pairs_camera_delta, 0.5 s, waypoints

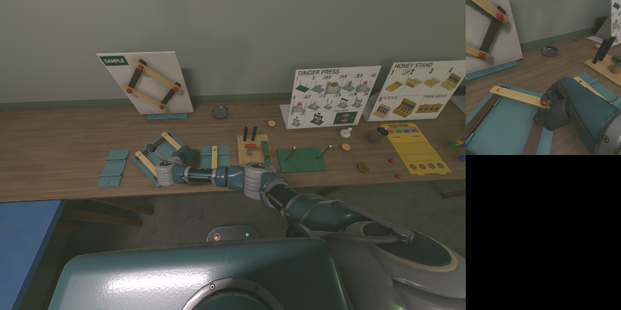R -261 -8 755, -47 3 88, 67 -64 38, 21, tips 15 22 125, 15 72 126, 7 43 74, -10 40 66, -21 39 59. Base. Head -4 62. Camera 726, 0 -47 -88

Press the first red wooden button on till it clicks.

position x=+2 y=+7 z=+14 rotation rx=+0.4 ry=+0.3 rz=-0.2 thumb thumb_x=+0 thumb_y=+0 thumb_z=+0 index index_x=+0 index_y=+0 index_z=+0 middle middle_x=+0 middle_y=+0 middle_z=+0 ring ring_x=+0 ring_y=+0 ring_z=+0 little little_x=+0 little_y=+0 little_z=+0 | head pan=-0.5 tilt=-0.1
